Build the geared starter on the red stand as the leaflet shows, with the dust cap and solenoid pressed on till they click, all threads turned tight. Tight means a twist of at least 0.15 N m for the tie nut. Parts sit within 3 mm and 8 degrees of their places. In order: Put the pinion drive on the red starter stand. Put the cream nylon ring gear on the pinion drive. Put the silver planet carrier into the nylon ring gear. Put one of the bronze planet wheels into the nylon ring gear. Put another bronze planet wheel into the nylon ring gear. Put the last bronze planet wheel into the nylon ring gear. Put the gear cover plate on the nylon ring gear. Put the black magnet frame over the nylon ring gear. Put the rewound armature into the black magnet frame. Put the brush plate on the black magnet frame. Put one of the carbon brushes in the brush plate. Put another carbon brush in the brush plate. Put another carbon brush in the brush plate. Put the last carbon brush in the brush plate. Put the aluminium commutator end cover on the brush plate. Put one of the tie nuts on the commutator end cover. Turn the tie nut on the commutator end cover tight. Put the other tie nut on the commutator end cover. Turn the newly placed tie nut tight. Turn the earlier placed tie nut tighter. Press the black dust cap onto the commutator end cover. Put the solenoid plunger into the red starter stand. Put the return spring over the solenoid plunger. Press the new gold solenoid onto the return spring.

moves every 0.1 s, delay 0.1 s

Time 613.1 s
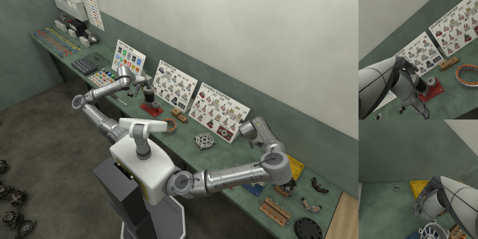C549 R621765430499600510600500510008t516534634i517567635m507549568r489546560e597679342 L440739520500600500433500425104t509510633i525388635m506387635r489387631e348732480

R467478517500483501500t501514496
R468478517501482500500t501514496
R468478517501482501500t501514496
R468478517500482501500t501514496e495491506
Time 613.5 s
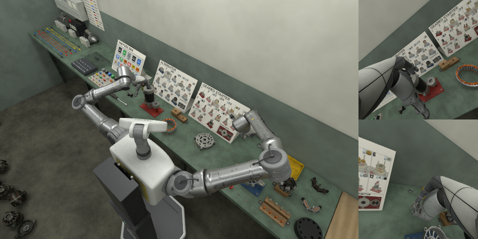C549 R606755438497600509593500536008t516534634i517567635m507549568r489546560e595675343 L440739520500600500433500425104t509510633i525388635m506387635r489387631e348732480

R467478518500482501500t501514496
R467478518501482501500t501514496
R468478517501483501500t501514496
R471480515501484500500t501514496
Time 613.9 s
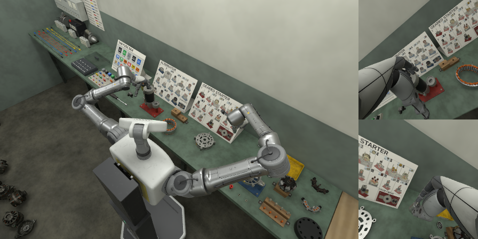C549 R591746447494600507580500560008t516534634i517567635m507549568r489546560e593672345 L440739520500600500433500425104t509510633i525388635m506387635r489387631e348732480

R475482513500486500500t501514496
R481486510500490501500t501514496
R487490506501493501500t501514496
R494495502501496501500t501514496
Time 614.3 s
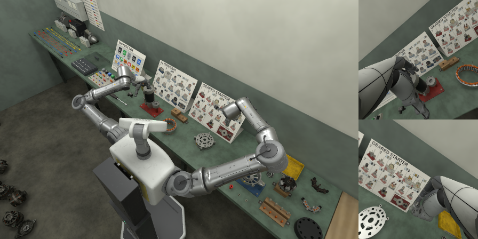C549 R580738454493600506565500576008t516534634i517567635m507549568r489546560e592670349 L440739520500600500433500425104t509510633i525388635m506387635r489387631e348732480

Rt501514496
R500499498t500514496
Rt500514496
Rt500514496
